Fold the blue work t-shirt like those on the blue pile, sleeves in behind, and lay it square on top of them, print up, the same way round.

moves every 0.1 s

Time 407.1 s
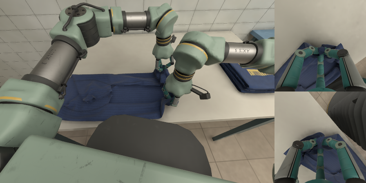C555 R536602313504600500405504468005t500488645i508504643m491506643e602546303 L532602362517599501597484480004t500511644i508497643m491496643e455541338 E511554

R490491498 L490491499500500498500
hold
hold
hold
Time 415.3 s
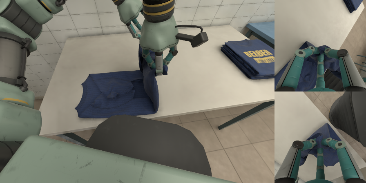C555 R518562317517598502410517459005t500488645i508504643m491506643e577510305 L509562371557582509582445487004t500511644i508497643m491496643e418534332 E511554

R516499504500498500500 L513498504 B492517493
R516499505 L514498504501498500500 B492517493
R516498504500498500500 L514498504 B492517494
R517499504 L514498504501498500500 B493517494
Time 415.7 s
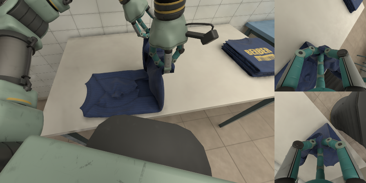C555 R523562319517598503411517457005t500488645i508504643m491506643e582510303 L514562373556582510583445489004t500511644i508497643m491496643e422534333 E511554

R517499505 L513499504 B493517493
R517499505500499500500 L513499504500498500500 B493518493
R516499506500498500500 L514499504 B492518494
R515498505 L513498504500498500500 B492517494
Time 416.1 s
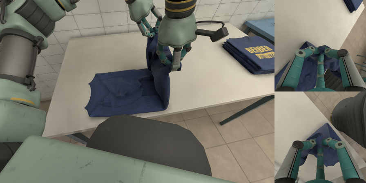C555 R528562321517598503412517456005t500488645i508504643m491506643e586510301 L518562374556582511583445490004t500511644i508497643m491496643e426533334 E511554

R516498504501498500500 L513498504 B492517494
R517498504 L514498504500498500500 B493517493
R517499505 L514499505 B493517493
R515499506500499500500 L513499505 B493517494
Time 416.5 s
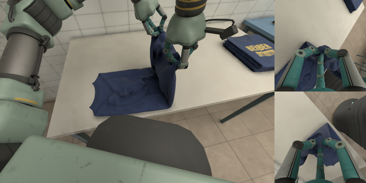C555 R535562324517598504412517455005t500488645i508504643m491506643e591510299 L523562377556582512583445492004t500511644i508497643m491496643e432533335 E511554

R515499506500498500500 L512499505501499500500 B492517494
R515499505 L512498504501498500500 B492517494
R515499505500498500500 L512498504 B493516494
R515499505 L512498504500498500500 B493516494
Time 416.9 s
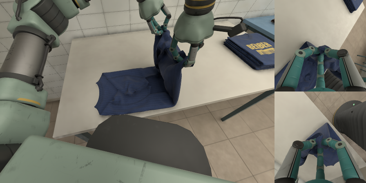C555 R540562326517599504414517453005t500488645i508504643m491506643e595510297 L528562379556582514583445493004t500511644i508497643m491496643e437532336 E511554

R515499506500499500500 L512499505 B493516494
R515499506500499500500 L512499505500498500500 B493516494
R513498505 L511498504 B493516494
R513498505500498500500 L511499505 B493516494
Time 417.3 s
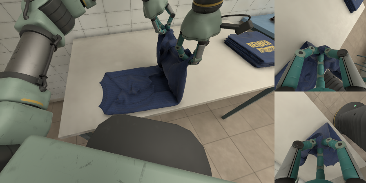C555 R545562328516599504414516451005t500488645i508504643m491506643e598510295 L532562381555582514583445495004t500511644i508497643m491496643e441532336 E511554

R513499505 L511499504501499499500 B493515494
R513499505 L511499504 B494514494
R514499505500499500500 L511499504500498500500 B494514495
R513498505 L511498504 B494514495
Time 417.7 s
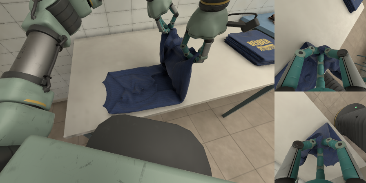C555 R550562331516599504415516450005t500488645i508504643m491506643e601510293 L536562383555582515583445496004t500511644i508497643m491496643e446532337 E511554

R512499505501499500500 L509498504500498500500 B494514495
R511498504501499499500 L509498503 B494514495
R511499504 L508499504 B494513495
R510498505500498500500 L508499504500499500500 B494512495
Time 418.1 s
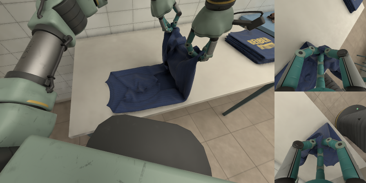C555 R554562333517598505416517449005t500488645i508504643m491506643e603510292 L539562385555582516583444497004t500511644i508497643m491496643e451531337 E511554

R510499504 L508499504 B495512495
R510499504 L509498503500498500500 B495512496
R510499504 L508499503 B495511496
R509498504500499499500 L506499503 B495511496
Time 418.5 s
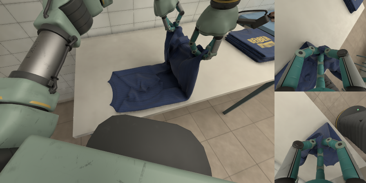C555 R558562335516599505416516448005t500488645i508504643m491506643e605511290 L542562387555582516583444499004t500511644i508497643m491496643e455531336 E511554

R508498503 L506498502501499500500 B496510496
R507499503 L506498502 B496510496
R507499504500499500500 L506499503 B496509497
R508499503 L506499503500499500500 B496509497
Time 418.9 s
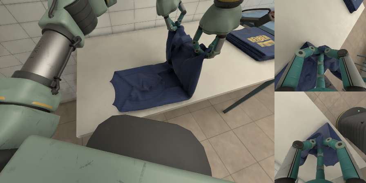C555 R561562336517598505417517447005t500488645i508504643m491506643e606510289 L545562389555582517583445499004t500511644i508497643m491496643e458531336 E511554

R506498502 L505499502 B496508497
R506499502 L505498501 B496507497
R505499502500499500500 L504498501 B497507497
R505499502 L504498501 B498506498
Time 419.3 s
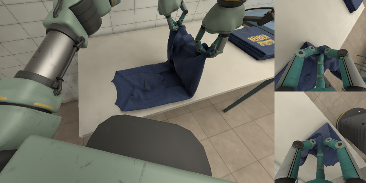C555 R563562338516599505418516446005t500488645i508504643m491506643e607511289 L547562390555582518583445500004t500511644i508497643m491496643e461531336 E511554

R504499502 L503499501500499500500 B498506498
R504499502 L502499502 B497505498
R504498501 L502499500 B498505498
R503498500 L501498499 B498504498
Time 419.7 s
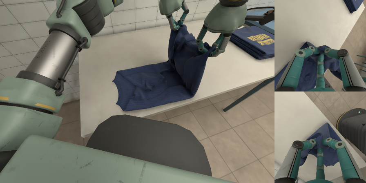C555 R565562338516599505418516446005t500488645i508504643m491506643e607511288 L548562391554582518583445501004t500511644i508497643m491496643e464531335 E511554

R502498500 L502499499 B498504499
R501499501500499500500 L501499500
R501499500 B499502499
L500499500
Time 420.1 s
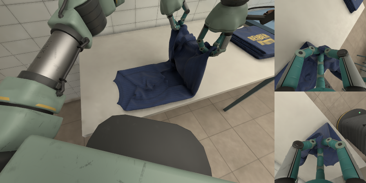C555 R566562339516599505418516445005t500488645i508504643m491506643e607511288 L548562391554582518583445501004t500511644i508497643m491496643e465531335 E511554

hold
R499498499
hold
R499498499
L498498498
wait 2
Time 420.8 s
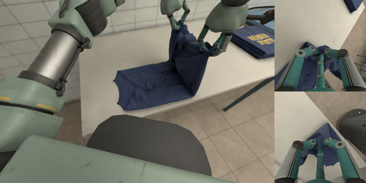C555 R566562339516599505418516445005t500488645i508504643m491506643e607511288 L549562391554582518583445501004t500511644i508497643m491496643e465531335 E511554

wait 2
R494494497501501499500 L494494498
R489489495501502498500 L490489497501501499500
R485484493501501497500 L486485497
R484483492 L484484496
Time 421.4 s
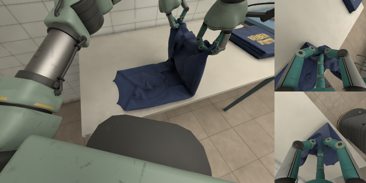C555 R563559338518598506418518446005t500488645i508504643m491506643e605508288 L546559391555582518583444500004t500511644i508497643m491496643e462529335 E511554

R484485492501500498500 L483486496500500499500
R484489492501500498500 L483489495500500499500
R482495491501500498500 L481496495
R479502490500500498500 L479501494500500499500
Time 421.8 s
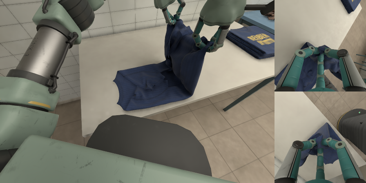C555 R558556336521598507418521446005t500488645i508504643m491506643e601505289 L541556390556581518582443499004t500511644i508497643m491496643e456528335 E511554

R477508490500500498500 L476508494500500499500
R475513490500500498500 L475513493
R474517489501500498500 L473517493500500499500
R473520488501500498500 L472519493
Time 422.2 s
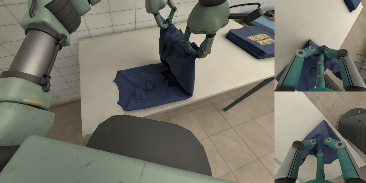C555 R550560332523597507419523446005t500488645i508504643m491506643e597506293 L532560388557580518582443499004t500511644i508497643m491496643e444531336 E511554

R473522488501500498500 L471522492500500498500
R473523488501500498500 L471523492
R472524488501500498500 L471525492
R473523488 L473523493
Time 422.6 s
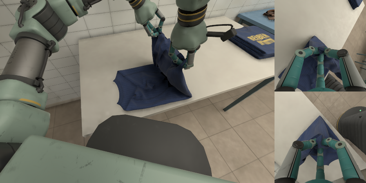C555 R540568328526596509420527447005t500488645i508504643m491505643e591510299 L522568386558579519581441499004t500511644i508497643m491496643e431538336 E511554

R482516492500500499500 L482516494
hold
R499501498 L499500498
hold
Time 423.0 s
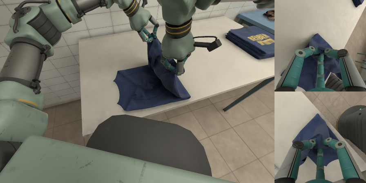C555 R536573327527596509420527447005t500488645i508504643m491505643e588513302 L518573384558579518581441499004t500511644i508497643m491496643e426541335 E511554

R501499498
hold
hold
L500498499501500500500
L500498499
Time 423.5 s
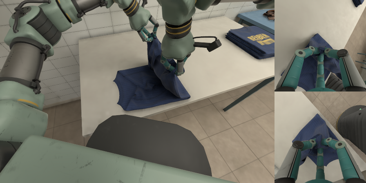C555 R536573327527596509420527447005t500488645i508504643m491505643e587513302 L518573385558579519581441499004t500511644i508496643m491496643e426541336 E511554

hold
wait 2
R488503495500500499500 L488503495500500499500
R476507491 L476507491500500498500
R465514487501500498500 L465514489
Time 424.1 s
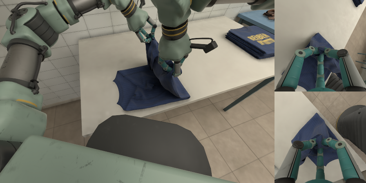C555 R532574326527596509420528447005t500488645i508504643m491505643e583513304 L514574383559579519580441499004t500511644i508496643m491496643e421542335 E511554

R462518487 L463519488501500498500
R463524487 L464524488
R466527488500500499500 L467527489501500498500
R469530488 L469529490
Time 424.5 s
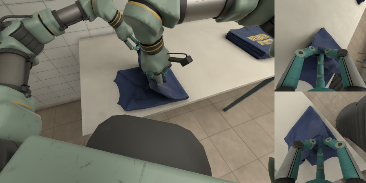C555 R519582321529595510421530447005t500488645i508504643m491505643e572519310 L502582380560577520579439498004t500511644i508496643m491496643e408549330 E511554

R471531489500500499500 L471531490500500498500
R473532490 L473531491
R475532491501500499500 L476532491500500498500
R477532491 L479532492
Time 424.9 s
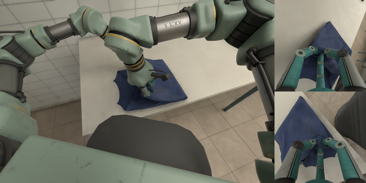C555 R510592319530595510421531447005t500488645i508504643m491505643e561527314 L493592377562576520578437498004t500511644i508496643m491496643e398556324 E511554

R480531492501500499500 L481531493501500498500
R483529493500500499500 L483529494
R486527494501500499500 L486527495501500499500
R489524495501500499500 L490524496501500499500
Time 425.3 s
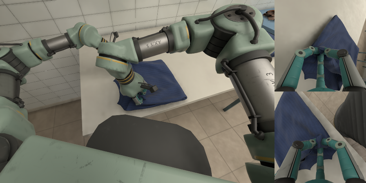C555 R503605316532594510422533447005t500488645i508504643m491505643e552535316 L485605375564574521576435498004t500511644i508497643m491496643e393563319 E511554

R492520496501500499500 L492520497501500499500
R496512497 L496512498
hold
hold
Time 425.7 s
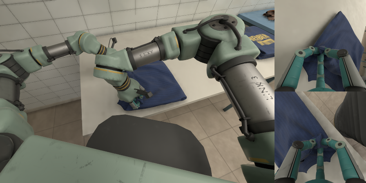C555 R500610315533594511422534447005t500488645i508504643m491505643e549539317 L483611375564574521576435497004t500511644i508497643m491496643e391566317 E511554

R501499498 L501498499500500500500
hold
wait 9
R501501499 L500500499
R501503499t500517490i481490486m519489487 L500502499t500485492i481510487m520510487
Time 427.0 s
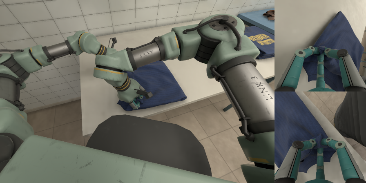C555 R500611315533594511422534447005t500488645i508504643m491505643e549539317 L483611375565573521575434497003t500511644i508497643m491496643e391566317 E511554

R500504499t500514493i485492491m514492491 L500504499t500488493i484508490m516508490
R499503499t500512494i487493492m513493493 L500503498t500489494i486507491m514507491
Rt500507496i492496495m508495496 L500502498t500494497i491504495m509504495
R500500498t500498499i502502500m498501500 Lt500503500i502498500m499498500
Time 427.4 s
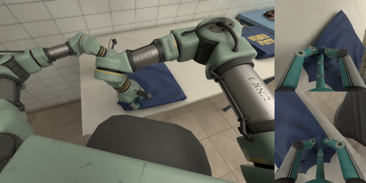C555 R500612315533594511422534447006t500487645i509504644m491506644e548540317 L483612375565573521575434497004t500512644i508496643m491496643e391566317 E511554

Rt500492501i509506503m492505503 Lt500509502i510493503m491493503
Rt500491502i510507503m491505503 Lt500510502i511493503m490493503
Rt500493502m492505503 Lt500507502i509494503m491494503
Rt500495501i506504501m494503501 L500498499t500505501i506496501m494496501
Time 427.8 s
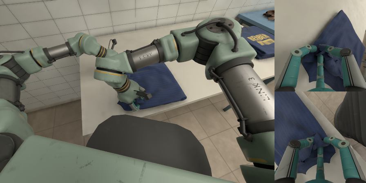C555 R500612315533594511422534447026t500478647i518510646m482510646e548540317 L483612375565573521575434497026t500521646i518490646m482490646e391567317 E511554

R500498499t500494500i506503500m494503500 Lt500506500i505497500m495497500
Rt500497500i503502500m497501500 L499497498t500504500m497498500
R499497498t500493500i507504500m493504500 L499497498t500508500i507496500m493496500
R499496498t500497500i503502500m496502500 L498496497t500504500i504498500m496498500
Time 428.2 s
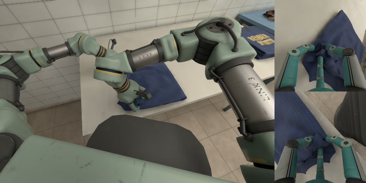C555 R500612315533594511422534447038t500473647i523513647m477513647e548540317 L482612375564573521576434497039t500528647i524486646m476486646e390566317 E511554

R498495498t500491500i508505500m492505500 L498495497t500508500i508496500m492496500
R498494498500500501500t500497500i503502500m497502500 L497494497t500503500i503498500m497498500
R497493498499500503500t500492500i507504500m493504500 L496492497500500501500t500507500i507496500m493496500
R496491497499500504500t500497500i503502500m497502500 L494491497499500503500t500504500i503498500m497498500
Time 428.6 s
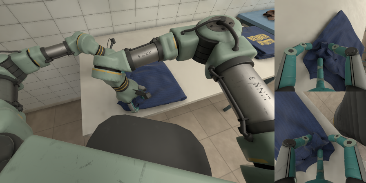C555 R499610315532594511422533447053t500465647i530517647m470517647e548539317 L481611374564574521576435497053t500535647i530483647m470483646e389566316 E511554

R494489497498500505500t500494500i506503500m494503500 L492488496498500506500t500506500i506497500m494497500
R492486496498500506500 L490485496497500509500t500504500
R491483496498500508500e508504501 L489482495497500511500m497498500
R492480496497501509500e512503501 L490478495496500513500i501499500
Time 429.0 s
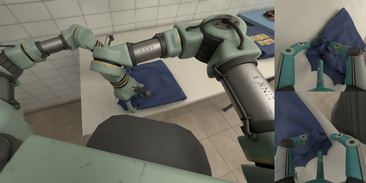C555 R496606314525596508420526447064t500460647i535520647m465520647e550539317 L477606373557580519581442499065t500541647i535480647m465480646e389560317 E511554

R495477497497500511500 L494476496495501515500
R498475498496500511500 L497474498495501516500
R501474499496500512500 L501473499495500517500
R503475499496500511500 L504474500495500516500
